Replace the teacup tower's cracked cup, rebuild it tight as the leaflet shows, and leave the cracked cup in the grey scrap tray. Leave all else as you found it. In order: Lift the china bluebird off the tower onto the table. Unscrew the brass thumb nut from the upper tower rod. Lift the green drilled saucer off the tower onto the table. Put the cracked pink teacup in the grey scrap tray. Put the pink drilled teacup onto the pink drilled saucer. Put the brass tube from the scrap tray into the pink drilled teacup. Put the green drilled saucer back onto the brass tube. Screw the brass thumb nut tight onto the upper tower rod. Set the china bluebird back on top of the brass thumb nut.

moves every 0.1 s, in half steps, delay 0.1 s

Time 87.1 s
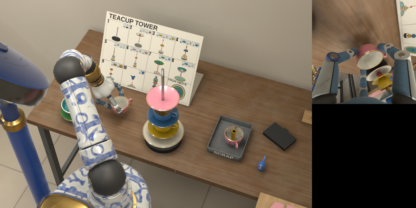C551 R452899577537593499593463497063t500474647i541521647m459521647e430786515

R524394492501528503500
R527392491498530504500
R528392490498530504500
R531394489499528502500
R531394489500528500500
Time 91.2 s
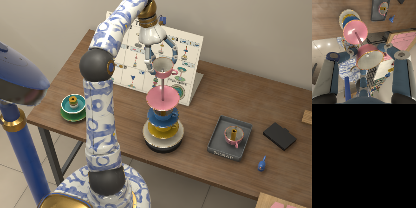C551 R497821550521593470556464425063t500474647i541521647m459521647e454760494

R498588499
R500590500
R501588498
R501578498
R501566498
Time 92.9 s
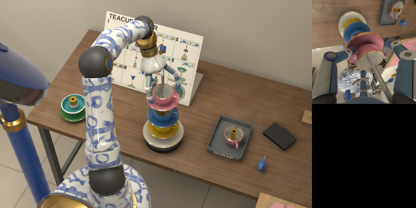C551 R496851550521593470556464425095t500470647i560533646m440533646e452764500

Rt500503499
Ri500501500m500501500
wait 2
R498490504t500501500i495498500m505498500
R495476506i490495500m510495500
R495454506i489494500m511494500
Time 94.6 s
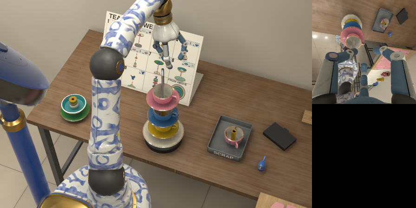C551 R511820555514597479581476446043t500474646i527516647m473516647e464762497

R580574507505468512500t500499500i498499500m502499500
R577580504508466511500t500498500i496498500m504498500
R574584500508468511500i497498500m503498500
R573586493508470511500t500502500
R569588488507472508500t500507498i494496498m506496498
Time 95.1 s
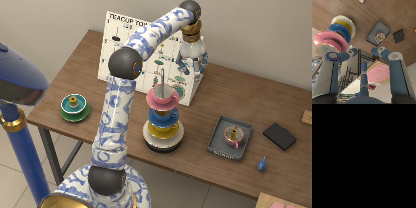C551 R531841556508599487595488470038t500474646i524514646m476514646e476768502

R566588485505476507500t500500501i499500500m501500500
R566588482506478505500t500497501i500500501m500500501
R565590479506480505500t500496501
R562590476506480505500
R561590473506480505500
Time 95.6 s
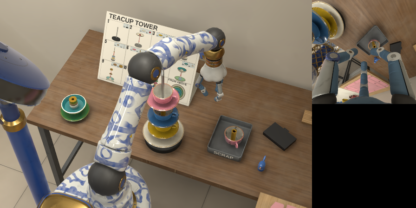C551 R548864552504600493599495490037t500474647i523513647m477513647e489776504

R559588472507478504500
R558588471507478504500
R557588468507480504500
R551578470507484504500
R541564474505488503500
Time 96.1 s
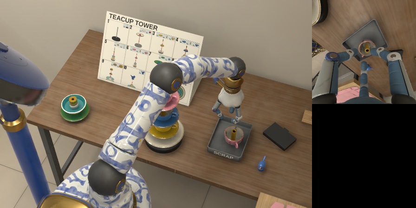C551 R563887545500600499600500508037t500474647i523513647m477513647e504787503

R528546481502492501500
R516528490
R507512495
R504502497503500499500
hold
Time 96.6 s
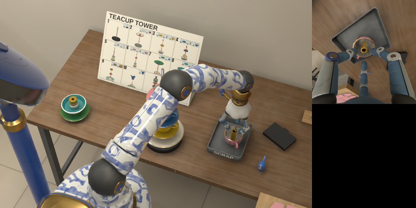C551 R568894542500600500599500512037t500474647i523513647m477513647e509792503

R500498500500500500500
hold
hold
R498508499
R497516501
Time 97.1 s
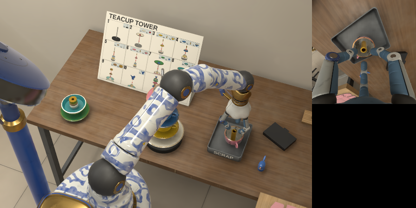C551 R568895542500600500599500512037t500474647i523513647m477513647e509792503

R497530501
R497538501
R500534500
R500522500
hold
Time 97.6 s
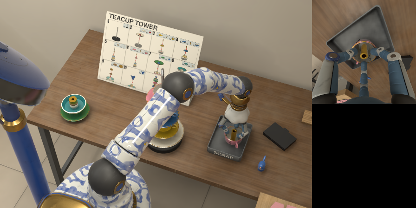C551 R567903542500600500599500512037t500474647i523513647m477513647e511796504

hold
R500500500
R500500500
Rt500503500i497498500m503498500
R500498500500498500500t500509500i492495500m508495500
Rt500512500i489494500m511494500
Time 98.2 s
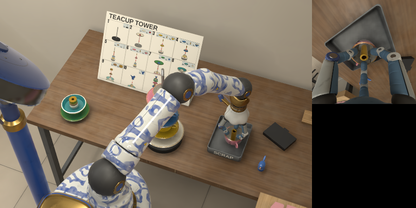C551 R567903542500600500599500512033t500476647i522512647m478512647e511796504

Rt500505500i496498499m504498499
R500500500500502500500t500505498i493496497m507496497
Rt500508496i489494494m511494494
Rt500511495i485492493m515492493
hold
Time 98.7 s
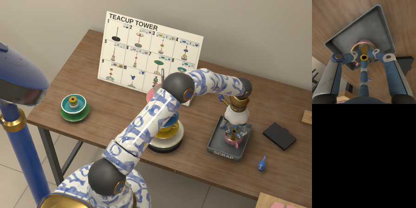C551 R567903542500600500599500512014t500485646i513508646m487508646e511796504

hold
R500488500
R500474500
R500450500
R498432499
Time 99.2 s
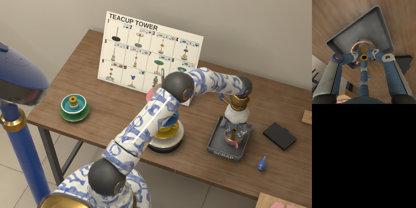C551 R567899542500600500599500512014t500485646i513507646m487508646e510793503

R495416502500496500500
R489406503500488500500
R477402506500478500500
R463402506500468500500
R453406508499462502500
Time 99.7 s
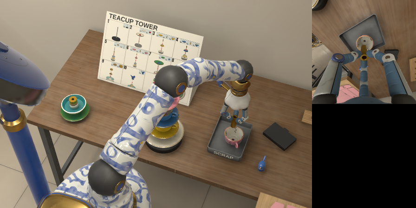C551 R564876543501600500597499523014t500485646i513507646m487508646e502779498

R449406507499462502500
R445410510499462502500
R444410509499462502500
R443414511499462502500
R441414510500462500500
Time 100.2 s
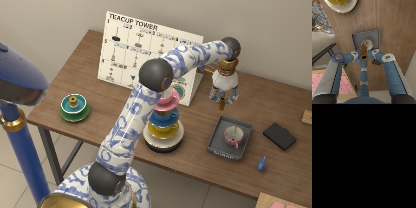C551 R550852545500600500584500555014t500485646i513507646m487508646e491766491

R440416512500462500500
R442418508497462501500
R441420510499460502500
R442424508499462502500
R440426507499462502500
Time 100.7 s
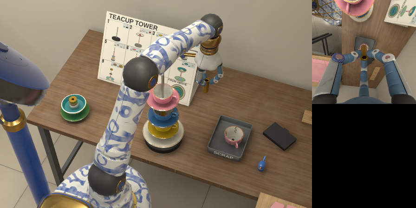C551 R534831547501600501559499581014t500485646i513507646m487508646e482759484

R437426508499462502500
R434428506500462500500
R433432504500462500500
R428438501499462502500
R426444500499464502500
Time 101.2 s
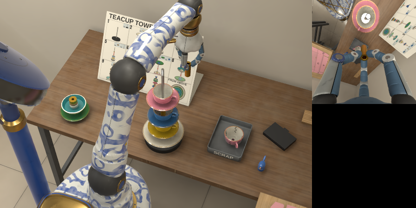C551 R517812548501600501528499596014t500485646i513507646m487508646e474754478

R428456496499468502500
R436468494499476502500
R452484493499486502500
R467494494500494500500
R484498496500498500500
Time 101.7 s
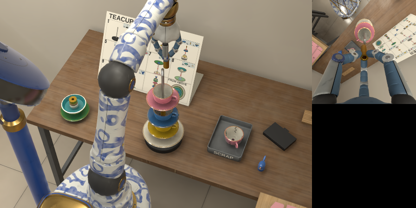C551 R500804547500600500506500600014t500485646i513507646m487508646e468751473

Rt500508496i486492492m514492492
hold
hold
R500500500
R500504500503500499500
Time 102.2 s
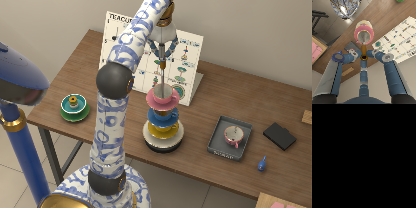C551 R499804546500600500506500600014t500485646i513507646m487507646e468751472

R501508498505500498500
R500508496504500500500
R499510497
R500512500
R499512502
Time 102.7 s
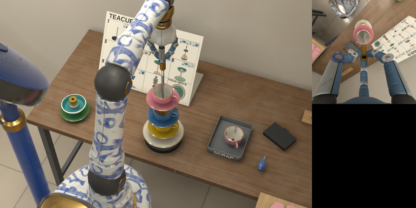C551 R499806546500600503506497600014t500485646i513507646m487507646e467750470

R500510500
R500508500
R500506500
R500502500
hold
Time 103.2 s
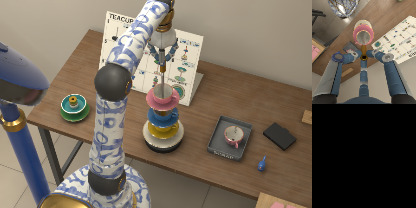C551 R499808546500600503506497600014t500485646i513507646m487507646e467750470

hold
R500506500
R500518500
R500538500
R500556500
R499570497
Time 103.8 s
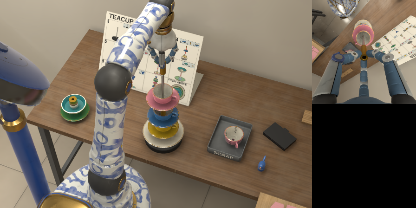C551 R499814546500600503506497600014t500485646i513507646m487507646e467750470

R499580497
R500584500
R500580500
R498568499
R499556497
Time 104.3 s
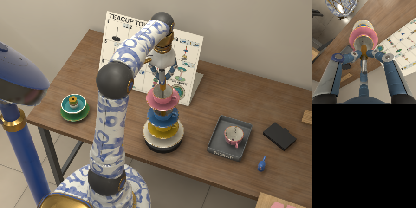C551 R499835546500600503506497600014t500485646i513507646m487507646e469751473

R500536500
R500520500
R500508500
R500502500
hold
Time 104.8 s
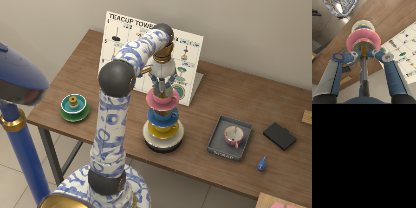C551 R499842547500600503506497600014t500485646i513507646m487507646e470752475

hold
R500500500500498500500t500504498i492497496m507496496
Rt500499500i499500500m501500500
Ri501500500m499501500
R500496500t500499500i502501500m499501500
R500488500500502500500t500498500m499501500
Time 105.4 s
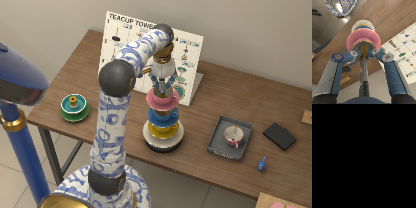C551 R499843547500600503505497600017t500483646i515508647m485508647e470752475

R500476500t500497500i502501500m498501500
R501454498t500492500i507505500m492505500
R500434500t500487500i512507500m488507500
R500422500t500483500i515509500m485509500
R499424502t500482500i516510500m484510500
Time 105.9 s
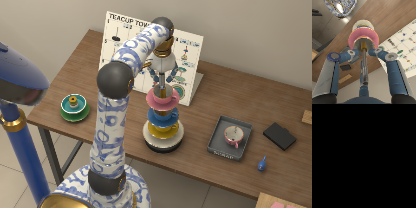C551 R499831546500600503506497600038t500472646i523513646m477513647e468751472

R496440503500500500500t500482500i517510500m484510500
R490462506t500482500i517510500m483510500
R472490515t500482500i517510500m483509500
R453514525t500482500i516509500m484509500
R438536533t500482500i516509500m484509500
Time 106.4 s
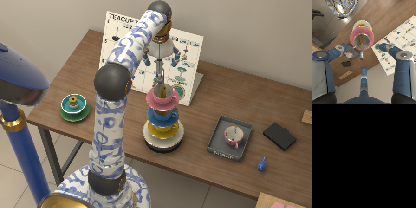C551 R495821549501600503506497600096t500443647i548528647m452528647e467751472

R426550538t500484500i514508500m486509500
R420558542
R418564541499500502500t500496500
R420566538
R419568535500500500500
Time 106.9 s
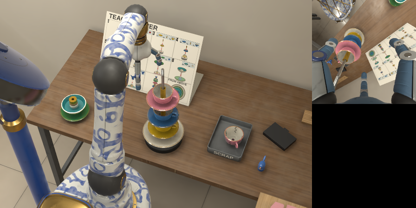C551 R475835559500600502506498600134t500424647i564537647m436538647e465754481

R419568530
R419570530500498500500
R422570529
R423570528499500502500
R419572526
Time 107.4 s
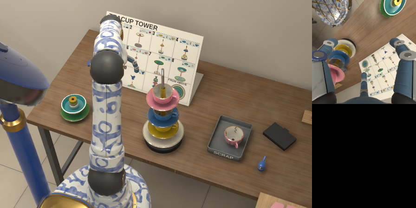C551 R454854567501600501506499600134t500425647i565537647m435538647e460760494

R420570524
R420570524
R422572525
R422572525
R421572522
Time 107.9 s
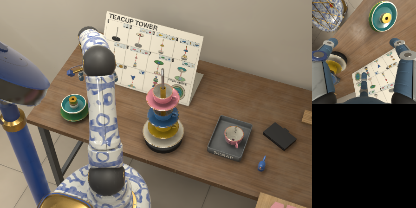C551 R433873574501600500506500600134t500425647i565537647m435538647e451771508

R421572522
R425570522
R435562521
R447550515
R461536509
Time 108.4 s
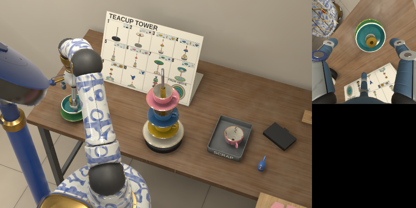C551 R414891579501600500506500600134t500425647i565537647m435538647e440785518

R474524507
R487512503
hold
R500500500
hold
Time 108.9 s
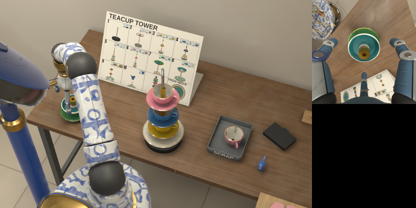C551 R409896581500600501506499600134t500425647i565537647m435538647e438788519

R500502500
R500510500
R500522500
R500542500
R501560498
R501568498
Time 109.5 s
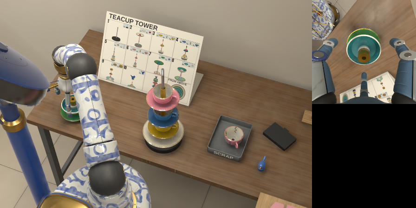C551 R409902581500600501506499600134t500425647i565537647m435538647e437793521

R500566500
R500550500500500500500
R500532500
R501516498
R501506498
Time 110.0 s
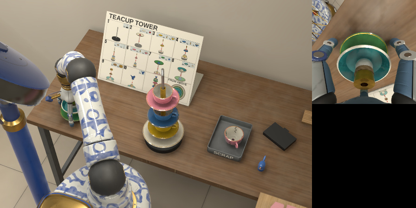C551 R409915581500600500506500600134t500425647i565537647m435538647e435801525

hold
hold
R500498500500498500500t500507500i496498500m503498500
Rt500512500i491495500m508495500
Rt500512500i491495500m509494500
R502500501500502500500i491495499m508495499
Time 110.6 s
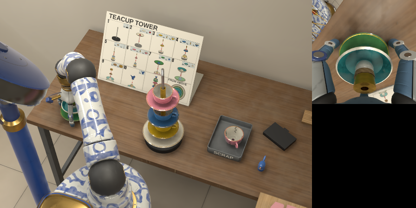C551 R409916581500600500505500600119t500434647i559534647m441534647e435801525

R500500500500500500500t500504500i497498500m507496500
R500500500t500493500i501500500m499500500
Rt500498501i495497501m504497501
Rt500504501i488493501m511493501
Rt500510501i484491500m516491500
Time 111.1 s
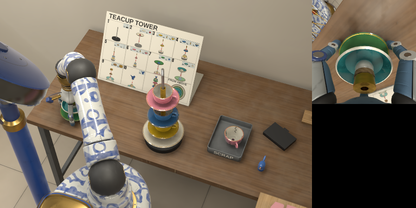C551 R409916581500600500505500600110t500435647i554530647m446531647e435801525

hold
hold
R500490500
R500480500
R503464499500498500500
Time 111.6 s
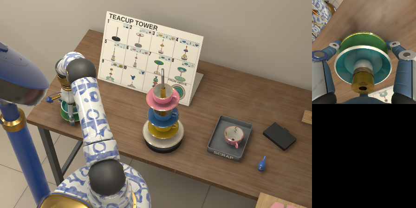C551 R409914581500600500505500600108t500435647i553529647m447530647e435800524

R505450498500496500500
R517432498500490500500
R530420495500484500500
R543410491500474500500
R553406489500468500500
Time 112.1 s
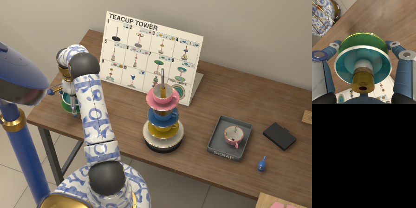C551 R415897579500600501492499600108t500435647i553529647m447530647e442787519

R558404487498464499500
R561402486497464501500
R562404485497464501500
R565404486498462499500
R565406486498462499500
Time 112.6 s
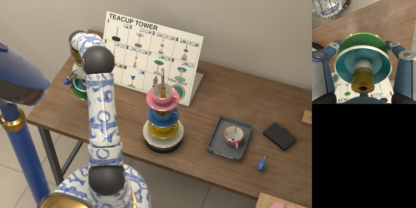C551 R431872576500600500460500592108t500435647i553529647m447530647e455771508

R565406486500462500500
R566406485500464500500
R568406486498464499500
R568406486498464499500
R568408486500464500500
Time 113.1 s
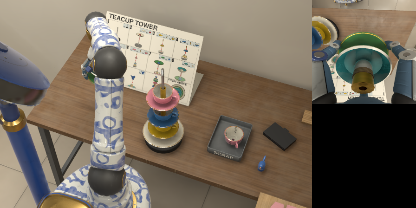C551 R448848572500600500432500574108t500435647i553529647m447529647e464761496

R572408483500462500500
R571412480498462499500i486495501
R574414479498464499500
R575416476498464499500
R578420471498464499500
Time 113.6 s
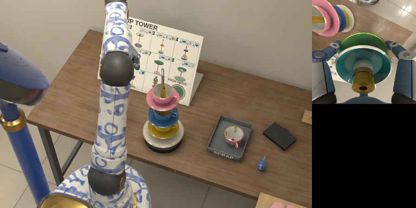C551 R467826566500600500412500547108t500435647i553529647m447530647e469756486

R580426467500464500500
R583434462500464500500
R586444454500464500500
R582464450498466499500
R573484450498470499500
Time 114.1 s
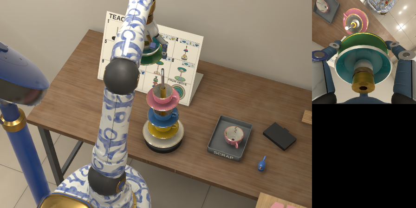C551 R489811556499600500401499516108t500435647i553529647m447530647e473753476

R558500453499480497500
R541512460501488498500
R524512472
R514508482498498499500
R506502492
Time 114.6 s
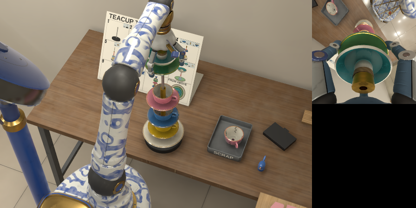C551 R499813547500600500400500505108t500435647i553529647m447530647e472751470

hold
R500498500500500500500
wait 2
R499502502
R498506504501500498500
R497508501
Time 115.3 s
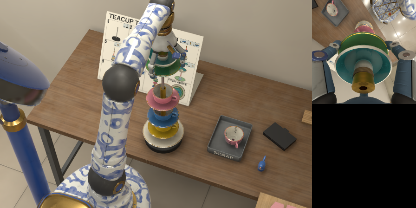C551 R499814547501600500400501505108t500435647i553529647m447530647e472751470

R498508499i486493500m514494501
R498508499
R500508500
R500508500
R501510498
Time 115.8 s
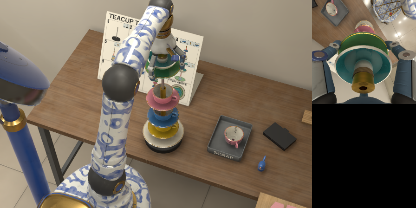C551 R499817547501600500400501505108t500435647i553529647m447530647e472751470

R500508500
hold
R500500500
hold
hold
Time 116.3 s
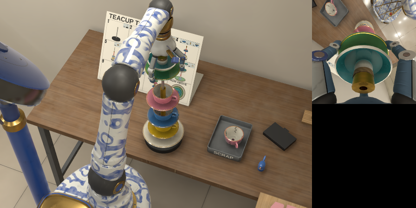C551 R499818547501600500400501505108t500435647i553529647m447530647e472751470

R500504500i485494500m513492500
R500514500
R499524497
R499530497
R500534500
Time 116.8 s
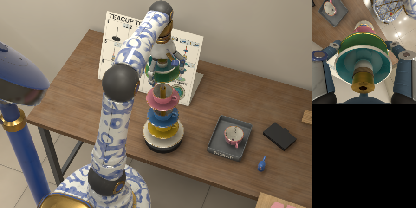C551 R499823547501600500400501505108t500435647i552529647m447529647e472751470

R500534500
R500532500
R500532500
R500534500
R500534500
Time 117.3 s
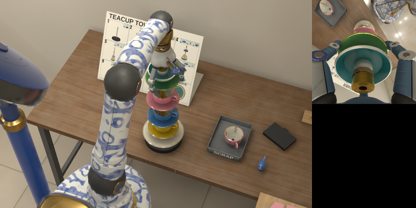C551 R499833547501600500400501505108t500435647i552529647m447529647e474752472

R498532499
R498530499e513506505
R500526500
R501518498i487494500m514494500
hold
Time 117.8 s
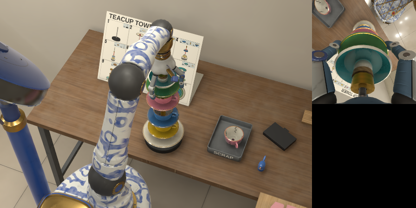C551 R499841547501600500400501505108t500435647i552529647m446529647e476753473

hold
R500500500
hold
R500502500t500506501i490495501m510496501
R500502500498498499500t500502500i497498500m503499500
Rt500499500i500501500m499500500
R500500500500500500500t500499500i501501500m499500500
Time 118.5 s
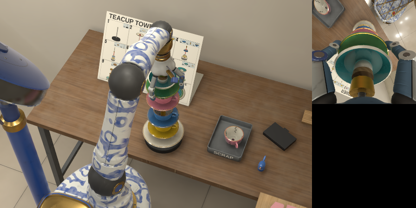C551 R499841547502600500400502504109t500434647i553529647m446530647e476753473

Rt500498500i501501500m498501500
Rt500498500i502501500m498501500
R500500500500498500500t500495500i506503500m495503500
Rt500491500i510506500m491506500
Rt500494500i509506500m492506500
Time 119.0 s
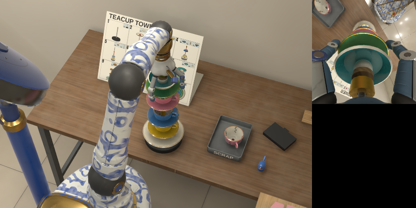C551 R499841547501600500400501503124t500427647i560533647m440533647e476753473

hold
Rt500500499
R500496500t500508500i498499500m502499500
R500484500t500513500i493496500m507496500
R502464501t500512500i491495500m510495500
